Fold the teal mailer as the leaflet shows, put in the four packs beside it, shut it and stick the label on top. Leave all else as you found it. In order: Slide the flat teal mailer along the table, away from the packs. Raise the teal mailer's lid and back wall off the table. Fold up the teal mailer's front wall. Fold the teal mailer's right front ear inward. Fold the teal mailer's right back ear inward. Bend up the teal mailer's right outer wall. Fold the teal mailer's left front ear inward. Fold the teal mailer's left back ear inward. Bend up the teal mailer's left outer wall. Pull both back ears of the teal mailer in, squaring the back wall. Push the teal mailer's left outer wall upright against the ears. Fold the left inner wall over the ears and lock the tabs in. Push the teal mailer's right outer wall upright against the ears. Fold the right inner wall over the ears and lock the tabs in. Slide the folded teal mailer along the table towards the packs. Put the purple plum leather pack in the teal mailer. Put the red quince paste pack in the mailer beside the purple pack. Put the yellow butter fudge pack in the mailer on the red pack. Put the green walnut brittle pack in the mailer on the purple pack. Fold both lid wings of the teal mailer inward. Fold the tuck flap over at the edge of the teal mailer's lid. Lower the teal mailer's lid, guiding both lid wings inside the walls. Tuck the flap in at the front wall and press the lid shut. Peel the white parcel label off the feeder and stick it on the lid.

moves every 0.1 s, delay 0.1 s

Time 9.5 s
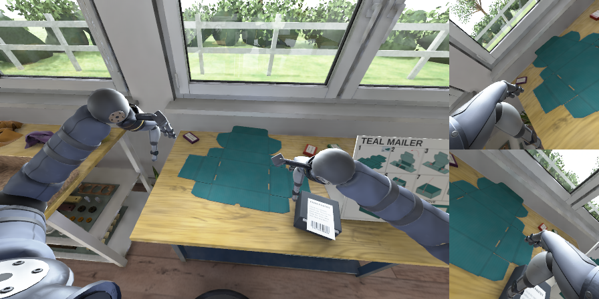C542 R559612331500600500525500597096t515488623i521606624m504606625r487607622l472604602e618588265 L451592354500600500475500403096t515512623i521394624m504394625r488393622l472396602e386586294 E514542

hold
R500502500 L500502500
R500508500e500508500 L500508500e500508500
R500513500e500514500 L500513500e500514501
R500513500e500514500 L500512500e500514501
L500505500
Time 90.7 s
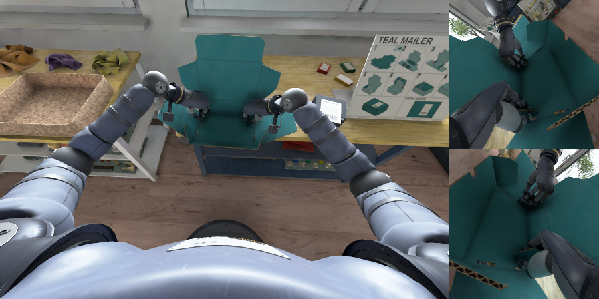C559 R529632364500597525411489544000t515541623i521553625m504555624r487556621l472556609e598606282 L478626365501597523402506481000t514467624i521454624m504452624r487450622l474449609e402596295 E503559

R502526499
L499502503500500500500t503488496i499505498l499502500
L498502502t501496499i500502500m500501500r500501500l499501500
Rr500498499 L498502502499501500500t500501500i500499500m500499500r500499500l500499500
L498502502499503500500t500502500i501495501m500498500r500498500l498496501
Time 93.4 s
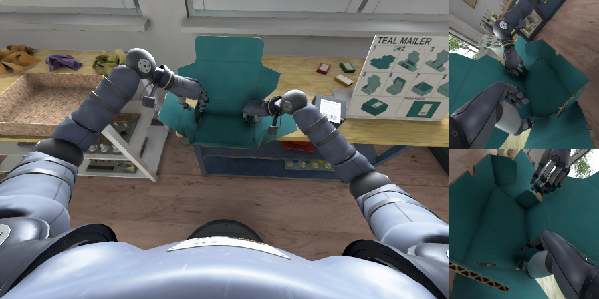C559 R529632364500597526411488544000t515541623i521553625m504555624r487555621l473556609e598606283 L473611360505597524400506497038t515480624i521426625m504426625r487426622l472423609e397590296 E503559

L478498468502495484500m500488500r500488500
L474498462502495482500
L474499462502495482500l500498500
L478503466502494481500
L483508472502494481500e472482441
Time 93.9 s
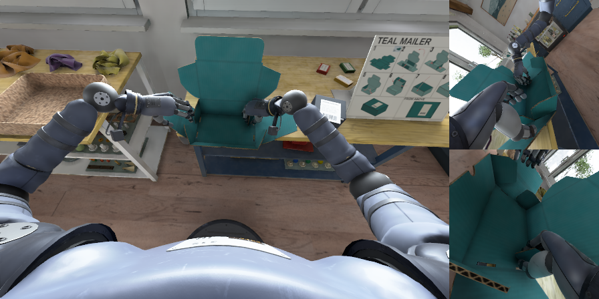C559 R529632364500597526411488544000t515541623i521553625m504555624r487555621l473556609e598606283 L461609340533589531408538488062t515492624i521415625m504415625r487414622l473412610e376589265 E503559

L488515481502493482500l499499499
L492522489502493482500l499498499
L494526492502493482500
L494527492502492483500l499498499
L494527492502493483500
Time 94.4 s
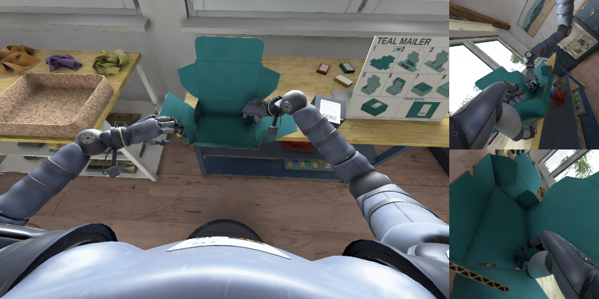C559 R529632364500597526411488544000t515541623i521553625m504555624r487555621l473556609e598606283 L457617332554574540426565481062t515492624i521415625m504415625r487414622l473413610e375594244 E503559

L495528493502494482500
L495529496503495482500l500498499
L495530498503496482500l499496499e543534480
L494530498503496482500e540528488
L494529500504496482500l499496499e538524495
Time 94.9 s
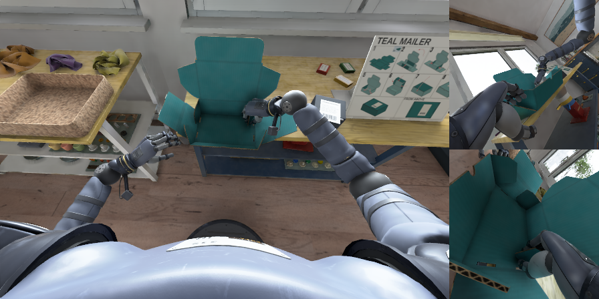C559 R529632364500597526411488544000t515541623i521553625m504555624r487555621l473556609e598606283 L454632328572547551458588479062t515492624i521415625m504415625r487414622l472412610e401618225 E503559

L497526505503496485500l500497499e535521503
L501523512502495489500e533519508
L506517521501493494500
L510511528500493498500
L512504530498494501500
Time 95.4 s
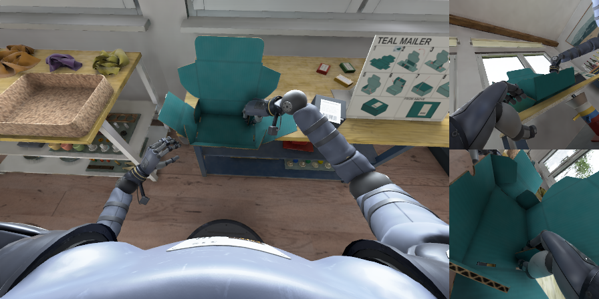C559 R529632364500597526411488544000t515541623i521553625m504555624r487555621l473556609e598606283 L455641335573530561477595481062t515492624i521415625m504415625r487414622l473410609e417628230 E503559

L512498527497497503500
L510488520495503506500
L508480514494508508500t500501500i500499500m500499500r500499500l500501500
L505477513497511510500i500498500e464485521
L501479515501512511500
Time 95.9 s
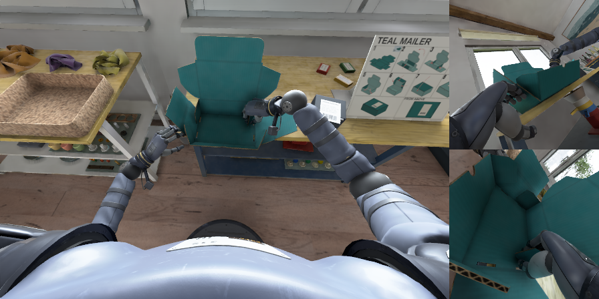C559 R529632364500597526411488544000t515541623i521553625m504555624r487555621l473556609e598606283 L460633344573542553464591477063t515493624i521416625m504414625r487413622l473412610e409625239 E503559

L497482518506512512500i500497500l499497499
L495485521509511512500i500496500
L494486522510511511500
L494487522511511511500
L494486523511511511500
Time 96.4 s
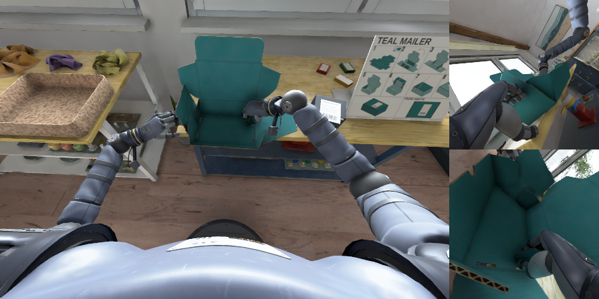C559 R529632364500597526411488544000t515541623i521553625m504555624r487555621l473556609e598606283 L458625351574550545445583499066t521494624i521413625m504414625r487413622l473412610e401619254 E503559

L496485522511512511500t496499500
L505484517510512510500
L515484513508511509500t500495500i500504500m500504500r500504500l500501500
L525488509506509509500t500494500i500505500m500505500l500508500e502489523
L532492506504507507500i500505500m500505500r500505500e504493519
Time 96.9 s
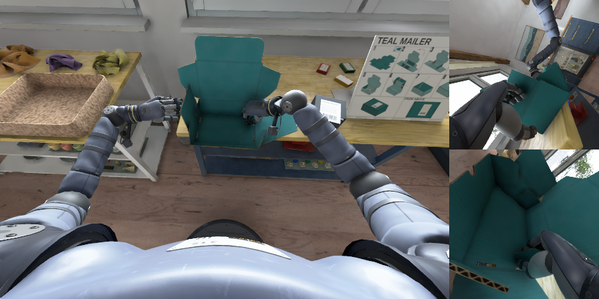C559 R529632364500597526411488544000t515541623i521553625m504555624r487555621l473556609e598606283 L462616359573556540432568528059t515490624i521416625m504417625r487416622l473415610e399611274 E503559

L533500505502505506500t500495500i500505500m500505500r500505500
L531507505500504505500t500499500m500501500r500505500l499500499
L524511506500503503500t500493500i500501501m500502500
L514513506499503501500t501485498i500505500m500504499
L506511505499502500500t501481497i500509499m500506499
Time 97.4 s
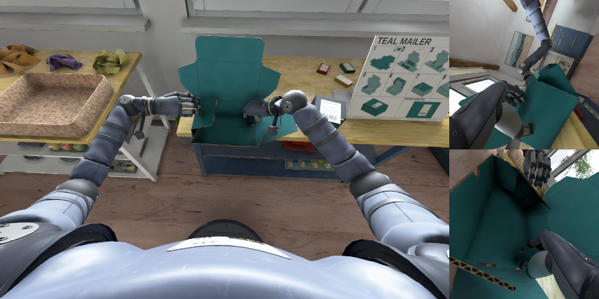C559 R529632364500597526411488544000t515541623i521553625m504555624r487555621l472556610e598606283 L474616360572559535431563536044t515481624i520423625m504421625r487422622l473420609e404611281 E503559

Lt500503500i501499500m500501500
hold
Lt499514502
Rt502510497i500494498m500499500 Lt499505501i502499501
R502524499t501503499i500498499r500499500l500499500 Lt500501500
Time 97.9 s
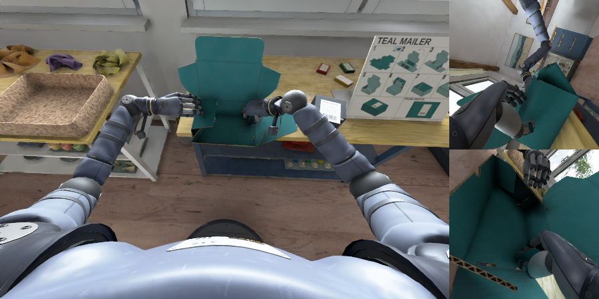C559 R529632364500597526411488544000t514541623i521553625m504555624r487555621l472556609e598606283 L474616360573559535432564536048t515485624i520421625m504422625r487422622l473420609e404611282 E503559

R502521499497500499500t500499500i500501500m500501500r500501500l500501500 Li502501501
R501516500498500499500t500498500i500502500m500502500r500502500l500502500
R501510500499499499500t500496501i500504501m500504500r500504500l500502500 Li502503500
R502501500499497499500t500495501i500505501m500505500r500505500l500502500
R502492499499494498500t501483502i500517501m500513501r500512500l500511500 Li502504500
